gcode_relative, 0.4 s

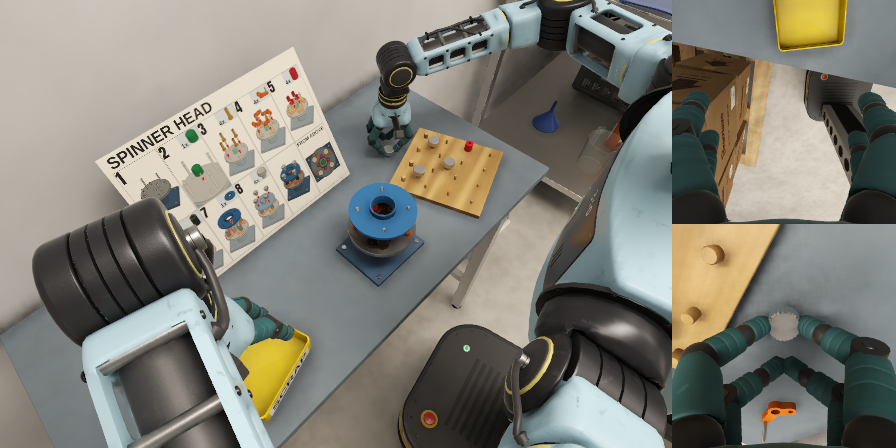R 523 -231 29, 6 -6 -100, 73 68 1, 18, tips 19 -17 130, 19 17 131, -19 5 127, -19 -6 127. L 351 389 316, 0 0 -100, 0 -100 0, 112, tips 19 66 131, 19 -66 131, -19 -66 131, -19 66 131. Base. Camera 184 406 739, 36 -44 -82, -82 -57 -5

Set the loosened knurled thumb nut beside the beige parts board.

T1 G91 G1 X0.0 Y0.0 Z0.0 A0.0 B0.0 C0.0 S3.2
T1 M100 (thumb) 0.1 -9.3 3.7
T1 M100 (index) 0.5 15.2 8.2
T1 M100 (middle) 0.0 7.5 4.5
T1 M100 (ring) 0.0 -7.5 4.9
T2 G91 G1 X-1.2 Y-1.3 Z-3.4 A0.0 B0.0 C-0.5 S100.8
T2 M100 (thumb) 0.0 -10.0 0.0
T2 M100 (index) 0.0 10.0 0.0
T2 M100 (middle) 0.0 10.0 0.0
T2 M100 (ring) 0.0 -10.0 0.0
